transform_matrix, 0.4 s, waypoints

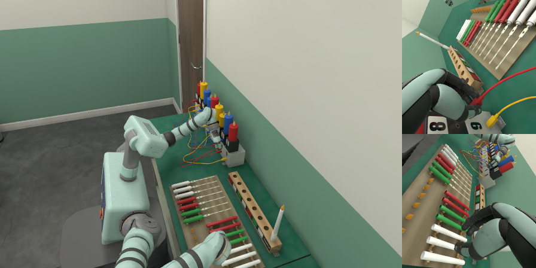R 380 -333 176, 17 -9 -98, 43 90 0, 21, tips 13 22 104, 20 56 105, 6 56 105. L 593 250 134, 19 -1 -98, 0 100 -1, 7, tips 12 -28 104, 20 -48 105, 5 -49 105. Base. Camera 150 -776 1076, 25 76 -60, 95 -32 0
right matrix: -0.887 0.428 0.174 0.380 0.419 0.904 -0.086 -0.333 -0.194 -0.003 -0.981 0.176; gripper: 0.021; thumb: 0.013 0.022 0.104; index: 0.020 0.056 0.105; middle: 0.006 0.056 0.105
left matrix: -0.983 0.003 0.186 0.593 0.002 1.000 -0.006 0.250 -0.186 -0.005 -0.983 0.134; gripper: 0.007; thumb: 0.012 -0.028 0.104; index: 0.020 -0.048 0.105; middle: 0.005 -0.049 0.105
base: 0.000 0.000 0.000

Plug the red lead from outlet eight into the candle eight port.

right matrix: -0.887 0.428 0.174 0.380 0.419 0.904 -0.085 -0.333 -0.194 -0.003 -0.981 0.177; index: 0.020 0.057 0.105
left matrix: -0.981 0.000 0.195 0.600 0.000 1.000 -0.004 0.249 -0.195 -0.004 -0.981 0.134; gripper: 0.000; thumb: 0.013 -0.035 0.102; index: 0.019 -0.044 0.104; middle: 0.005 -0.046 0.104
